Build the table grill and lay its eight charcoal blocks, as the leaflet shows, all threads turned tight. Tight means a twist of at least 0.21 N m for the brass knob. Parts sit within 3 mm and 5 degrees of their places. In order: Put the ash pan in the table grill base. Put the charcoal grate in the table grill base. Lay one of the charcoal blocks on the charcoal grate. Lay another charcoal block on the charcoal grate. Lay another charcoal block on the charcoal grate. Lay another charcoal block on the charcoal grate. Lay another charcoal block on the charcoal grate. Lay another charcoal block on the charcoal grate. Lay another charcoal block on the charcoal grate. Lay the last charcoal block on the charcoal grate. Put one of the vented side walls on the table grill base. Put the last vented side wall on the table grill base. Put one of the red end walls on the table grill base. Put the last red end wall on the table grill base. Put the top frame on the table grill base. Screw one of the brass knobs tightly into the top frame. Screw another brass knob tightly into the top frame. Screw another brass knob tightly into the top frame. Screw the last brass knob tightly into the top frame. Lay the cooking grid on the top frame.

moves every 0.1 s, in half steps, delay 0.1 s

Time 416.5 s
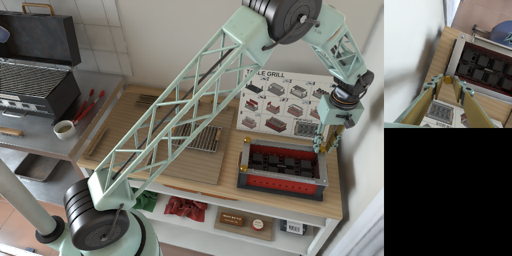C546 R620727437500600500400500496035e541564397

R500498500500418500500
R500498500500418500500
R500500500500418500500
R500502500500418500500
R500500500500418500500
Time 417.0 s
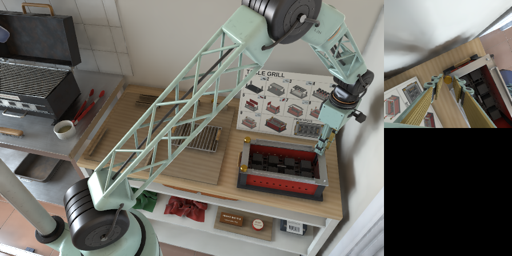C546 R620726437500600500431500428035e541564397

R500500500500418500500
R500500500500418500500
R500500500500418500500
R500498500500418500500
R500500500500418500500
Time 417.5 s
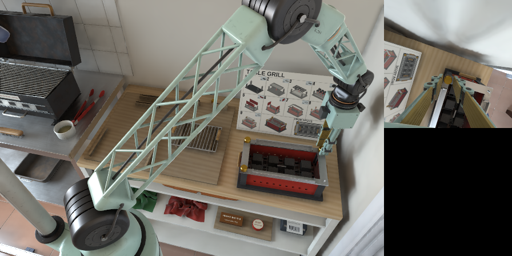C546 R620726437500600500501500400035e541564397

R500500500500418500500
R500500500500416500500
R500500500500416500500
R500500500500418500500
R500500500500418500500
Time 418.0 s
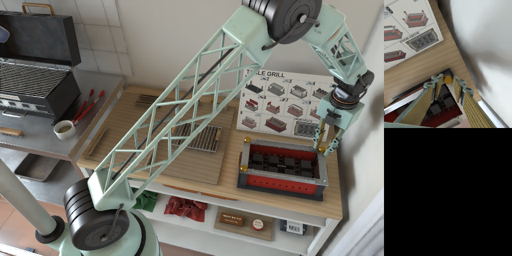C546 R620726437500600500571500430035e541563397

R500500500500418500500
R500500500500418500500
R500500500500418500500
R500500500500418500500
R500500500500418500500
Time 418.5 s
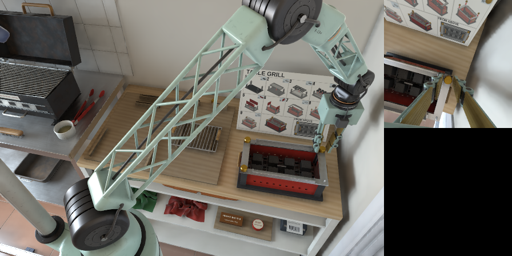C546 R620726437500600500600500499035e541564397

R500500500500418500500
R500498500500418500500
R500500500500418500500
R500500500500418498500
R500500500500418498500
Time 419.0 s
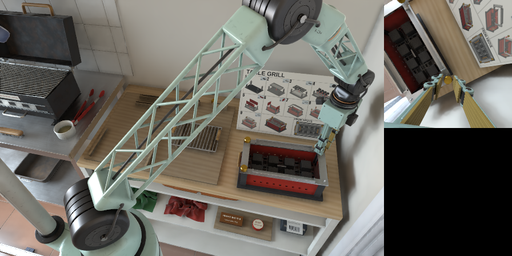C546 R620726437500600500572500569035e541564397

R500500500500418500500
R500500500500418500500
R500500500500418500500
R498500500500424500500
R500500500500442500500
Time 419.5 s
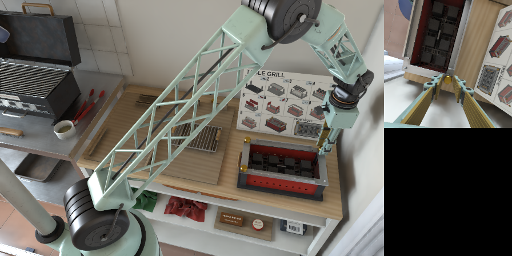C546 R620726437500600500504500600035e541563397

R500500500500464500500
R500500500500484500500
hold
hold
R500500500500502500465
hold
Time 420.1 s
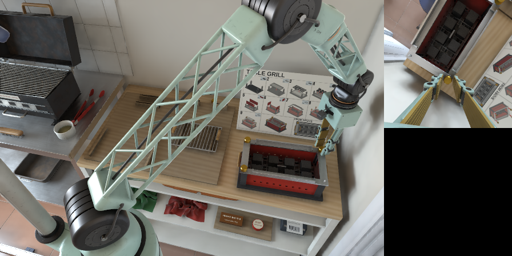C546 R620726437500600500480500598035e541563397

hold
hold
hold
hold
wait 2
R500498500500534500500
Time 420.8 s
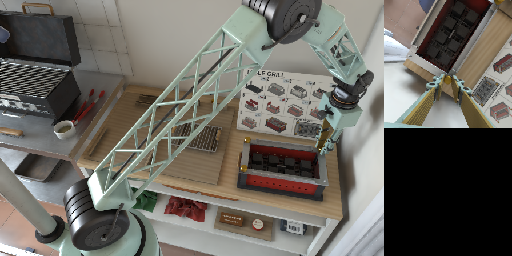C546 R620726437500600500481500598026e541564397

R500498500500568500500
R500498500500582500500
R500498500500582500500
R500498500500582500500
R500498500500584500500
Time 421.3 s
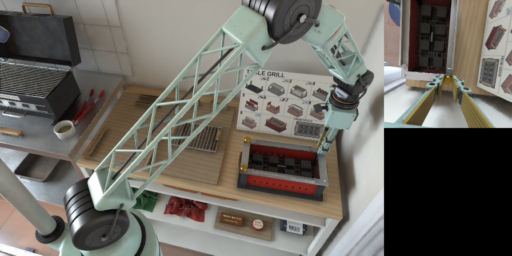C546 R620726437500600500535500594026e541564397

R500498500500582500500
R500498500500582500500
R500498500500582500500
R500498500500582500500
R500498500500582500500
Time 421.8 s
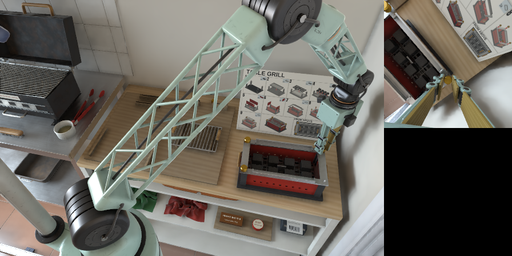C546 R620726437500600500591500542026e541564397

R500498500500584500500
R500498500500584500500
R500498500500582500500
R500498500500582500500
R500498500500582500500
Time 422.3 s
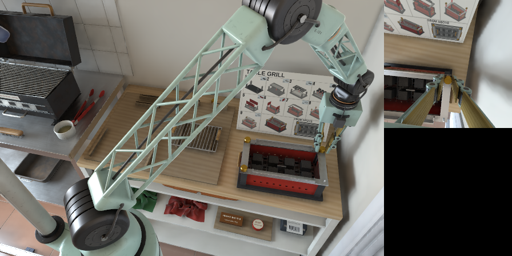C546 R620726437500600500594500467026e541564397

R500498500500582500500
R500498500500582500500
R498498500500582500500
R498498500500582500500
R498498500500582500500
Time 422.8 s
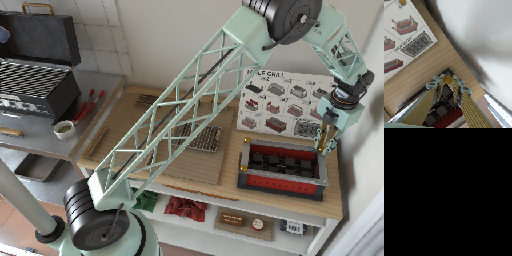C546 R620727437500600500544500410026e541564397

R500498500500584500500
R498498500500584500500
R498498500500582500500
R498498500500582500500
R500498500500582500500
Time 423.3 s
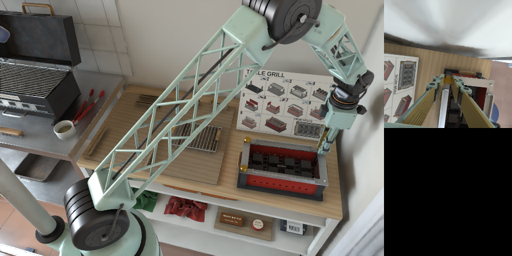C546 R620727437500600500469500405026e541564397

R500498500500582500500
R500498500500582500500
R498498502500584500500
R498498502500582500500
R500498500502582500500
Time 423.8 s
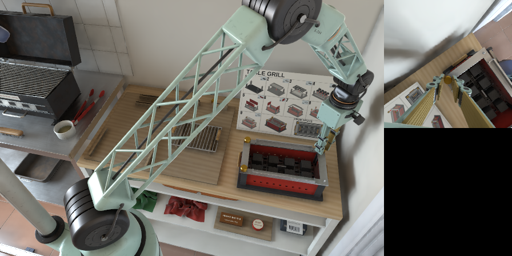C546 R620727437500600500411500454026e541564398

R500498500502582500500
R500498500500582500500
R500498502500582500500
R500498502500582500500
R500498502502582500500
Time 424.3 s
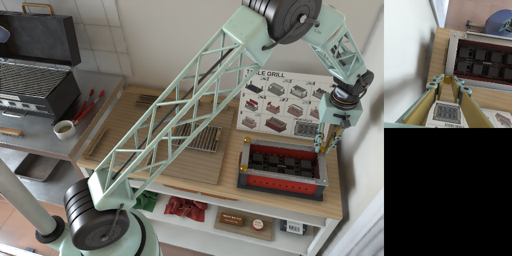C546 R620727437500600500404500529026e541564397

R500498502500570500500
R500498500500550500510
R500498500500528500509
hold
hold
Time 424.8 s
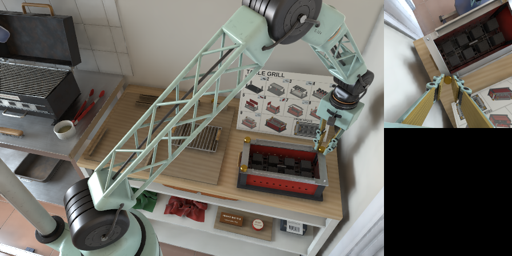C546 R620727437500600500434500575028e541564397

hold
R500502500500478500500
R500500500500446500500
R500500500500426500500
R500500500500420500500
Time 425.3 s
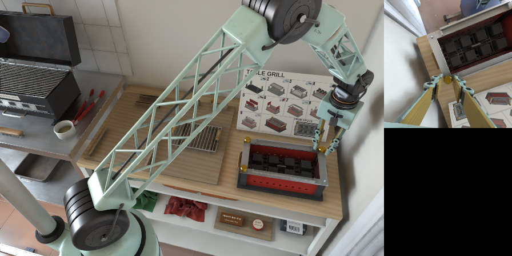C546 R620726437500600500421500562035e541564397

R500500500500418500500
R500500500500418500500
R500500500500420500500
R500500500500420500500
R500500500500420500500
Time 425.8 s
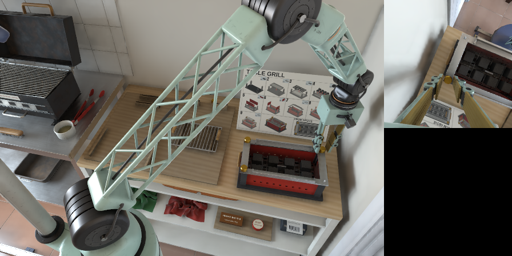C546 R620726437500600500400500491035e541564397

R500500500500420500500
R500500500500420502500
R500500500500420502500
R500500500500418500500
R500500500500418500500
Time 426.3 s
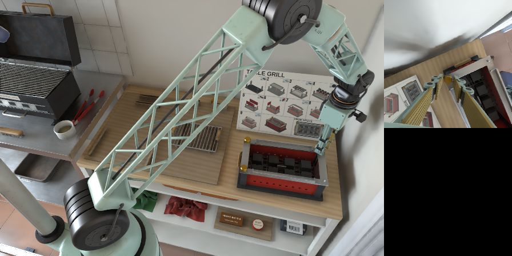C546 R620726437500600500434500425035e541564397

R500498500500420500500
R500500500500420500500
R500500500500420500500
R500500500500420500500
R500500500500420500500
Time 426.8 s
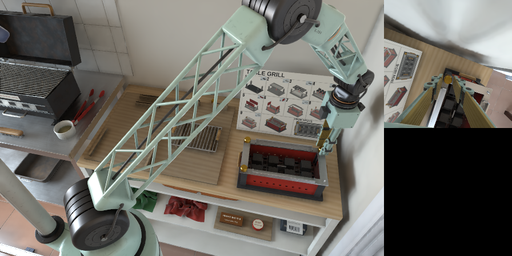C546 R620726437500600500504500400035e541564397

R500500500500420500500
R500500500500420500500
R500500500500420500500
R500498500500420500500
R500500500500426500500
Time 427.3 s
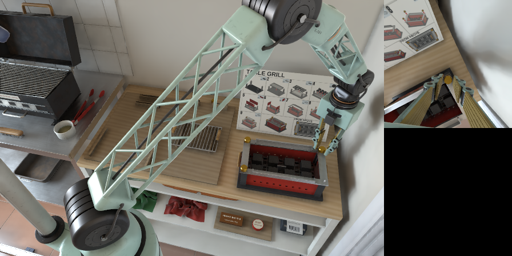C546 R620726437500600500571500430035e541564397

R500500500500444500500
R500500500500464500500
R500500500500484500500
R500500500500496500500
hold
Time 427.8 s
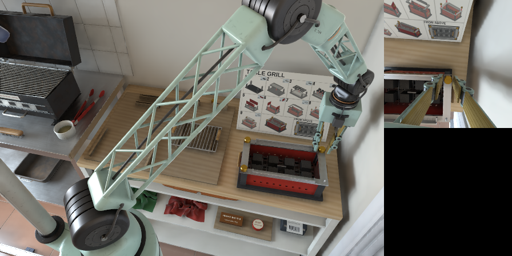C546 R620726437500600500595500468035e541564397

R500500500500500500486
hold
hold
hold
hold
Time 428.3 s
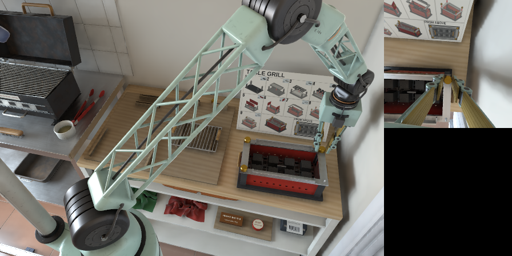C546 R620726437500600500595500468027e541564397

hold
hold
R500500500500500500490
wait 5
R500500500500536500500
R500500500500570500500
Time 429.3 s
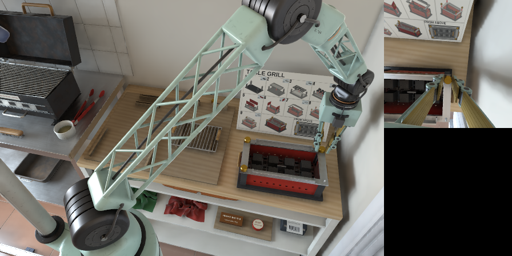C546 R620726437500600500595500468027e541564397

R498500500500584500500
R498500500500584500500
R498500500500582500500
R498500500500582500500
R498500500500584500500
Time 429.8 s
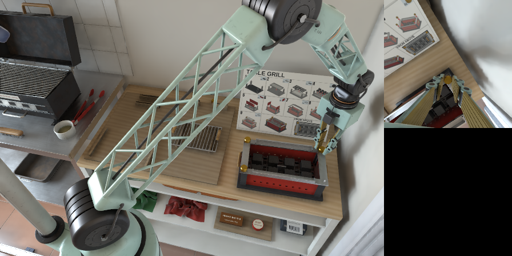C546 R620726437500600500550500413027e541564397

R498500500500584500500
R498500500500584500500
R498500500500584500500
R498500500500584500500
R498500500500582502500
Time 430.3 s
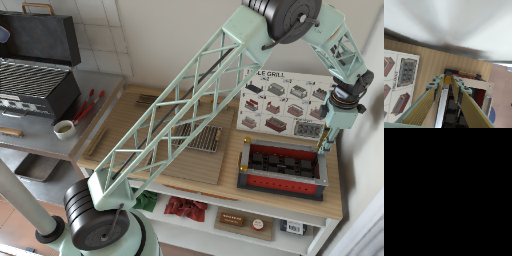C546 R620726437500600500474500403027e541563397

R498500500502582502500
R498500500502580500500
R498500500500574500500
R498500502500568500500
R498500502500566500500
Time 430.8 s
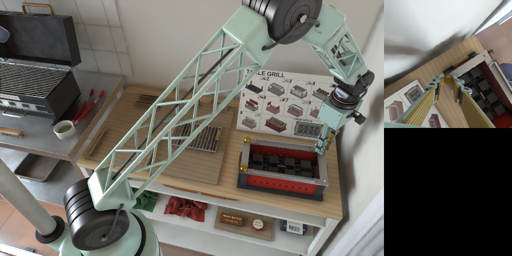C546 R620726437500600500415500447027e541564397

R500500502500566500500
R500500500500566500500
R500500500502566500500
R500500500502566500500
R500500500500566500500
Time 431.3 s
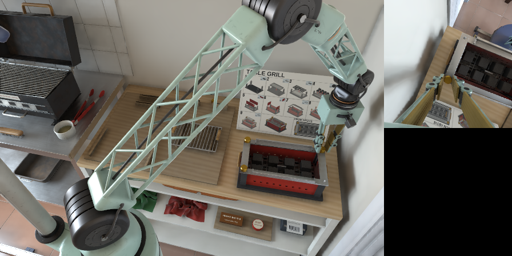C546 R620726437500600500400500505027e541564397

R500500500500566500500
R498500500500560500510
R498500500500536500500
hold
hold
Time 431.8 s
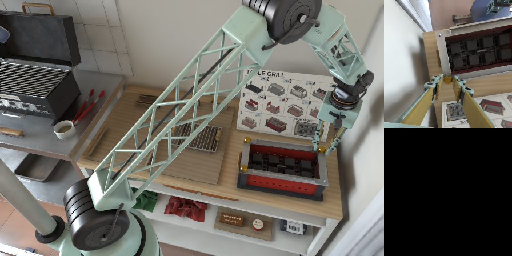C546 R620726437500600500415500553037e541563397

hold
hold
R500484500
R496468502500498500500
R480466512500488500500
R462478523500476500504
